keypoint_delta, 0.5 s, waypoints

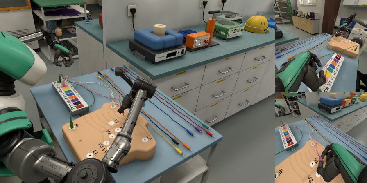R -40 550 721, -54 84 3, 36 19 91, 1, tips 18 36 106, 19 59 107, 6 45 62, -10 43 56, -22 42 51. L -365 549 1072, 1 74 -68, -100 1 0, 5, tips 18 -32 106, 18 -61 107, 7 -43 74, -10 -40 66, -21 -39 60. Base. Camera 1523, 3 53 84, 100 -5 0

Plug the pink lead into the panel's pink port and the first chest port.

R503534501469475511459469505t501505497i500496497m500500500r500500500l501499500 L500500499496501500505501500t501499499i500500500m500500499r500500500l500500500 B500500500
